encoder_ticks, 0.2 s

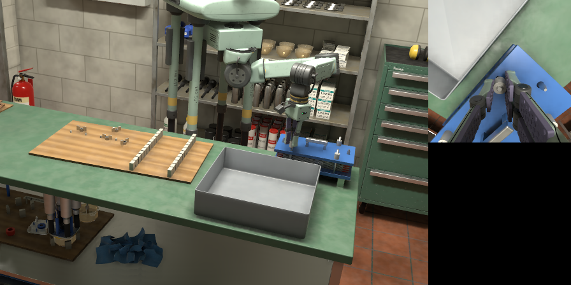R joints -57 101 78 113 75 96 34, 663 -7 142, 1 0 -100, -100 4 -1, 15. Torso joints 603. Base. Camera 1988 -1041 870, -80 43 -42, 45 89 7
1394,3201,2935,3338,2901,3142,2439,15,603,0,0,2048

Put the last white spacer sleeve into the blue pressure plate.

1395,3199,2938,3336,2903,3141,2442,11,603,0,0,2048
